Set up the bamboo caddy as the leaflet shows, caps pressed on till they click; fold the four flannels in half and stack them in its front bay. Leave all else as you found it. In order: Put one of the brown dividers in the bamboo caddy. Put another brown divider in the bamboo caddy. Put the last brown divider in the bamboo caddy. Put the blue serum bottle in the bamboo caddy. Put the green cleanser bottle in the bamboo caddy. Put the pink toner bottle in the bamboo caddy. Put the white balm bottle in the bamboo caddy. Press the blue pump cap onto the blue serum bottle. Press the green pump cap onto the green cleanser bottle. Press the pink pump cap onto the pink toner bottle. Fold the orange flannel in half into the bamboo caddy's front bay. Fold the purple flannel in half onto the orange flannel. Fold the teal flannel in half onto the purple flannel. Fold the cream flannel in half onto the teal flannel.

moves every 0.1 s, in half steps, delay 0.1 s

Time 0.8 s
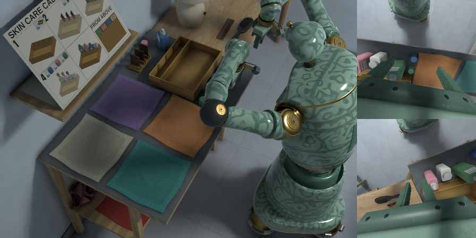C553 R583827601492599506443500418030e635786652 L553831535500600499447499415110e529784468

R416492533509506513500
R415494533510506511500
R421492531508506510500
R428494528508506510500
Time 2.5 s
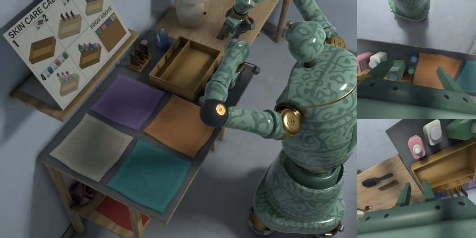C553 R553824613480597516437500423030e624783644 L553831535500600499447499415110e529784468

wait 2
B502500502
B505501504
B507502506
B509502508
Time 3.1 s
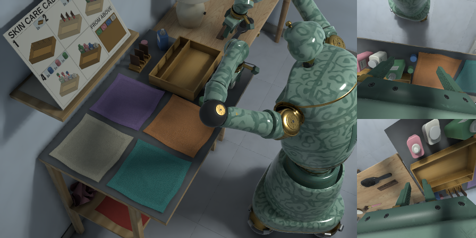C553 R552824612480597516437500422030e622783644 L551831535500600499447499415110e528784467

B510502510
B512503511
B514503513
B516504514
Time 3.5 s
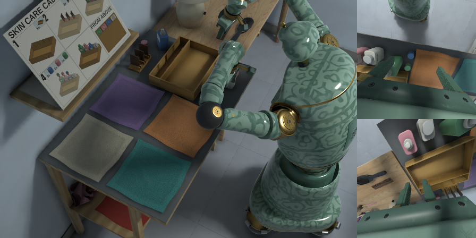C553 R544824611479597515440500420030e614783645 L546831533500600499450499414110e525784465

B517504515
B518504516
B519504518
B520505518
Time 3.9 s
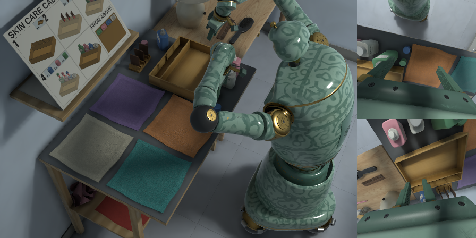C553 R532824608479597514444500417030e601783645 L538831530500600499454499411110e521784461

B520505518
B521505519
B521505519
B521505519
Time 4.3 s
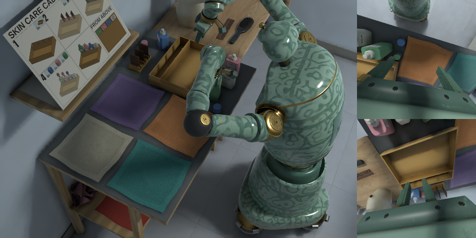C553 R519824603478597513448500414030e586783644 L529831526500600499459499409110e515784457

B520504518
B519504518
B519504517
B518504516
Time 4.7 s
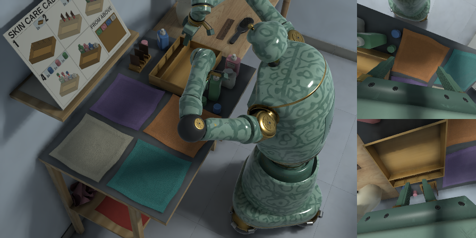C553 R504824598477597512454500411030e567783643 L519831522500600499465499406110e509784451

B517504515
B515504514
B513503512
B512503511
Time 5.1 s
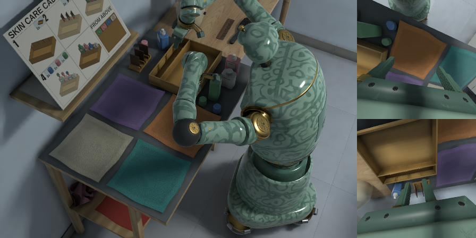C553 R495824594477597511457500410030e557783641 L513831518501600499468499405110e506784447

B510502509
B508502507
B506501505
B504501503
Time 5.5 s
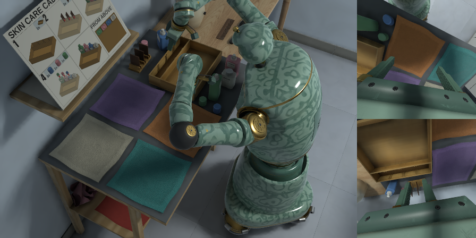C553 R489824591477597510459500409030e550783640 L509831516501600499471499404110e504784445

hold
hold
hold
hold
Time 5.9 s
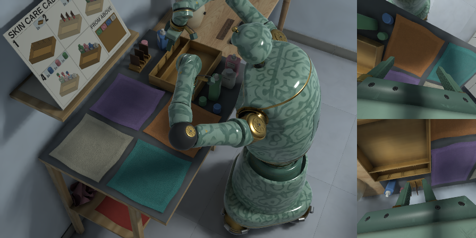C553 R489824590477597510460500408030e548783640 L508831516501600499471499404110e503784444

L500500500
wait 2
R484504506501500502500
R466512512
R450520518501500504500
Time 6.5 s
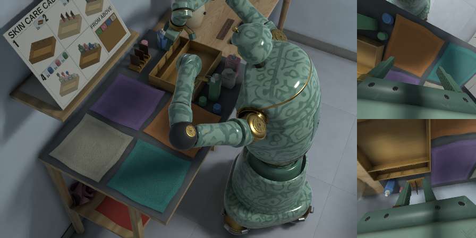C553 R486825591476596511460500408030e548783639 L508831516500600499471499404110e503784444

R438522523502502507500
R431524525504502507500
R424526527504502507500
R420528528504502507500
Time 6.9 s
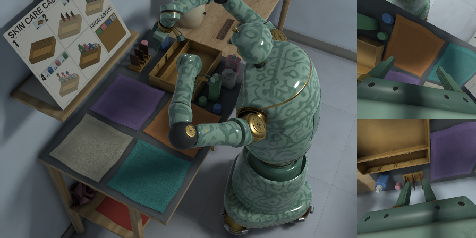C553 R470831597472595513458500409030e541788635 L508831516500600499471499404110e503784444

R420530528504500509500
R427536526504500509500
R433540526502500507500
R442542522503500505500
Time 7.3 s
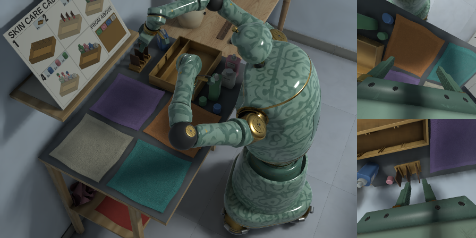C553 R456838602468594515458500409030e536793631 L508831516500600499471499404110e503784444

R454544519501500504500
R467538514501500504500
R477526510
R487512503
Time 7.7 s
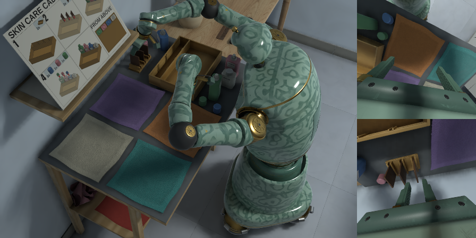C553 R447846605467593516458500409030e532799627 L508831516501600499471499404110e503784444

hold
R502498501
hold
hold
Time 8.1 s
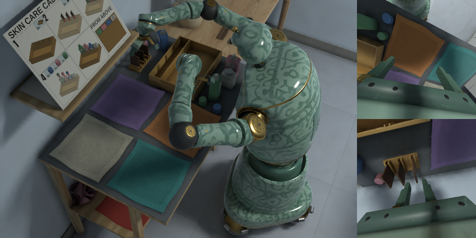C553 R446848606466593516458500409030e531801626 L508831516501600499471499404110e503784444

R501504498
R501512498
R502524501
R502530501
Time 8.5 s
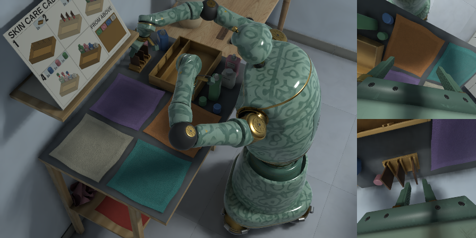C553 R445850605466593516458500409030e531801626 L508831516501600499471499404110e503784444

R502532501
R502530499
R502522499500502500500
R501514498
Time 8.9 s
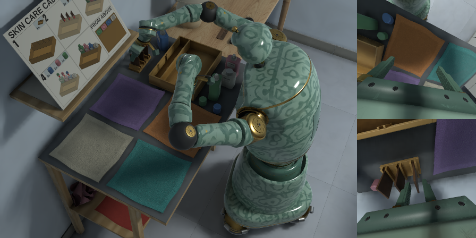C553 R446857606466593516457500410030e530806627 L508831516501600499471499404110e503784444

R501506498
hold
hold
hold
R502498501500500500470
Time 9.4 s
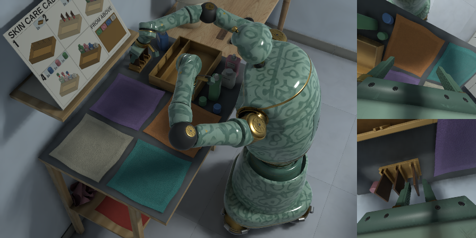C553 R446858605466593516457500410030e530806627 L508831516501600499471499404110e503784444

hold
hold
hold
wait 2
R501482498
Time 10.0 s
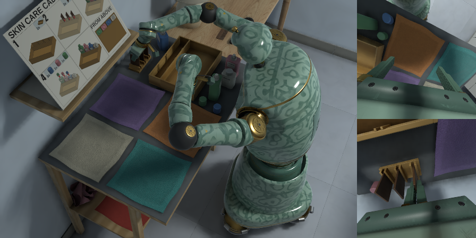C553 R446858606466593516457500410004e530806627 L508831516501600499471499404110e503784444

R501464498
R500446500
R504440501
R513440497
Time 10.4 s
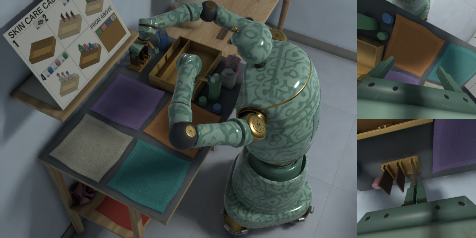C553 R446850605466593516457500410004e531801626 L508831516501600499471499404110e503784444

R527450493e515476514
R549470488
R567490483500502500500
R574498478
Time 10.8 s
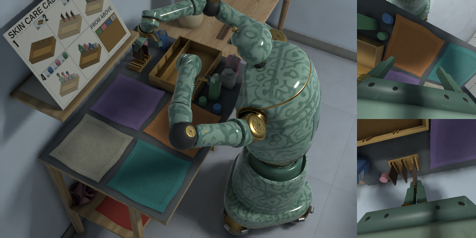C553 R453841604466593516457500410004e536796632 L508831516501600499471499404110e503784444

R577500477499502498500
R578502478499504498500
R576502481
R567504483501502498500
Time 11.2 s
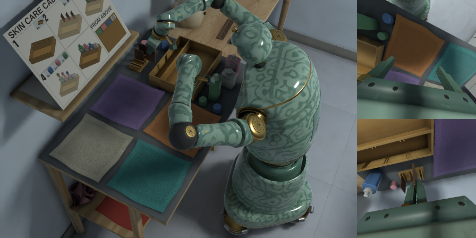C553 R467841600466592517455500410004e541794638 L508831516501600499471499404110e503784444

R554508485
R532516490
R516520494
R507514498
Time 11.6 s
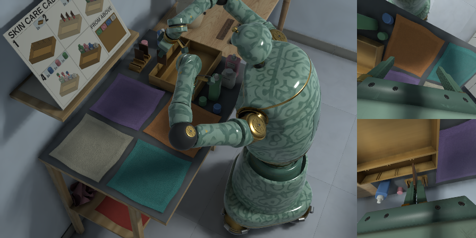C553 R478844597466593517455500411004e544794642 L508831516501600499471499404110e503784444

hold
hold
hold
R500500500500502500500
R498502501
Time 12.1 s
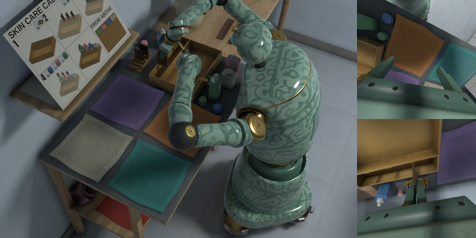C553 R479845597467593517454500411004e544794643 L508831516501600499471499404110e503784444

R499504502
R499506502
R502508501
R502510501
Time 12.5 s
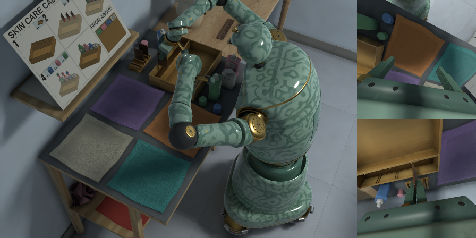C553 R478846597467593518454500411004e544795643 L508831516501600499471499404110e503784444

R502510499
R501510498
R501510498
R502510501
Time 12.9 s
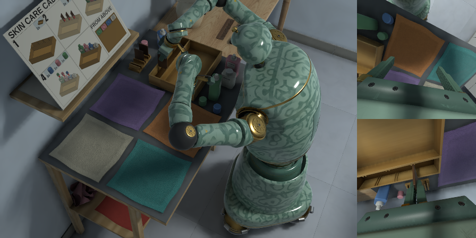C553 R478849597467593518454500411004e544796643 L508831516501600499471499404110e503784444

R502510501
R502510501
R501510498
R500510500e497516503
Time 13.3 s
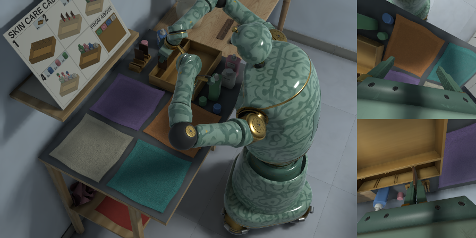C553 R478851597467593518454500411004e543797643 L508831516501600499471499404110e503784444

R502510501e497518503
R502510501e498512501
R501510498e499506502
R501512498e499506502
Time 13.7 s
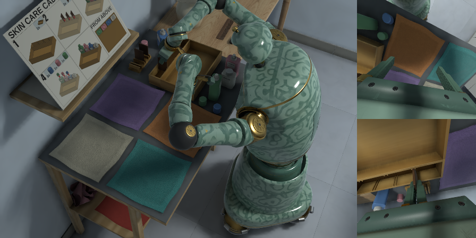C553 R478854597467593518454500411004e543800644 L508831516501600499471499404110e503784444

R502510501e499506502
R502510501e501502502
R502510501e501502502
R501510498e499506502
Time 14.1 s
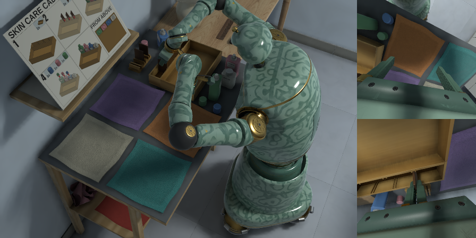C553 R478856597467593518454500411004e543801644 L508831516501600499471499404110e503784444

R500510500
R500510500
R502510501
R502498501
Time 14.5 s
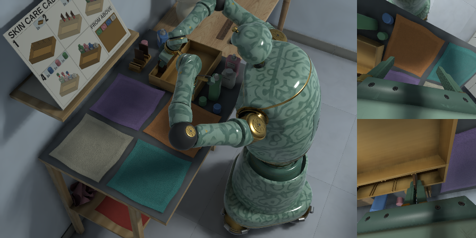C553 R478858597466593518454500411004e542802644 L508831515500600499471499404110e503784444

hold
R500498500
hold
hold
hold
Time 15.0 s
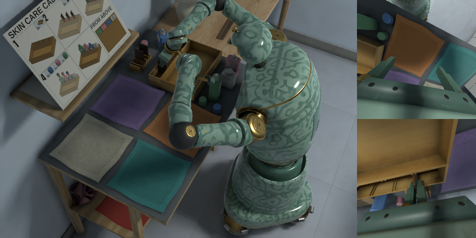C553 R478858597467593518454500411004e542802644 L508831516501600499471499404110e503784444

R500498500500500500526
R502498501
hold
hold
hold
